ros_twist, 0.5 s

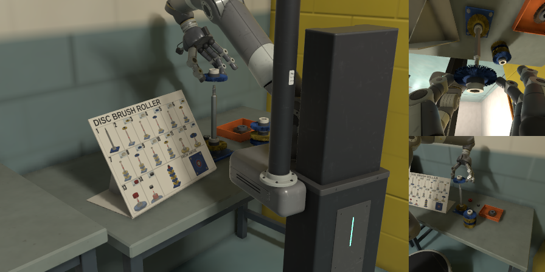R 549 2 310, -52 -21 -83, 38 -92 0, 93, tips 0 -63 176, 30 95 176, 0 53 178, -30 95 176. Base. Camera -873 792 651, 83 -44 -34, -47 -88 0

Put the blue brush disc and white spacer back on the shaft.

twist: {linear: {x: 0.001, y: -0.004, z: -0.093}, angular: {x: -0.05, y: 0.03, z: -0.06}}
gripper: {position: 0.078}
thumb: {thumb_x: 0.000, thumb_y: 0.000, thumb_z: 0.000}
index: {index_x: 0.000, index_y: 0.000, index_z: 0.000}
middle: {middle_x: 0.000, middle_y: 0.000, middle_z: 0.000}
ring: {ring_x: 0.000, ring_y: 0.000, ring_z: 0.000}
cmd_vel: {linear: {x: 0.000, y: 0.000}, angular: {z: 0.000}}
